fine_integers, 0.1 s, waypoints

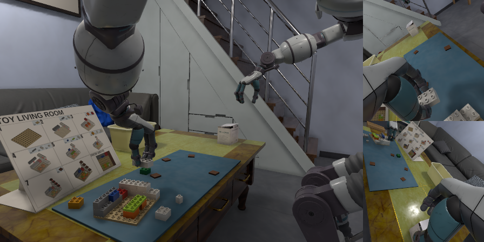R 542 -458 276, 0 0 -100, 70 71 0, 50, tips 22 23 153, 30 93 155, 6 93 154. L 638 304 115, 0 -2 -100, -13 99 -2, 27, tips 21 -34 153, 33 -82 155, 9 -82 155. Camera 105 865 369, 55 -82 -16, -83 -56 1
54238,-45812,27604,11924,29034,61,4990,2172,2271,15315,2982,9300,15479,587,9301,15441,63830,30407,11512,-1988,31335,-283,2734,2137,-3404,15294,3334,-8174,15454,923,-8181,15460

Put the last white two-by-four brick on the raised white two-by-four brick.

54264,-45834,27623,11925,29035,42,5024,2170,2296,15314,2980,9324,15493,584,9283,15353,63668,35893,10098,-4387,31000,-355,1272,2234,-4302,15093,3264,-7760,15338,903,-7749,15335
